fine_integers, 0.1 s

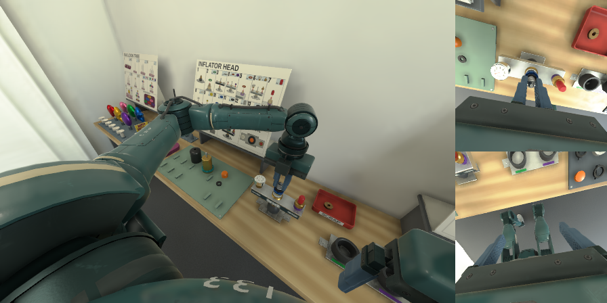R 243 -99 215, 0 0 -100, 0 -100 0, 110. L 438 115 127, 0 0 -100, 0 -100 0, 16. Base. Camera 98 53 479, 63 49 -60, 61 -79 0
24336,-9870,21529,31416,-11,-2,11000,43813,11456,12679,31406,-60,-1,1599,0,0,0

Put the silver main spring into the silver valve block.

24341,-9867,21537,31416,-11,0,11000,43811,11446,12676,31401,-71,-17,2799,-15,-7,-1
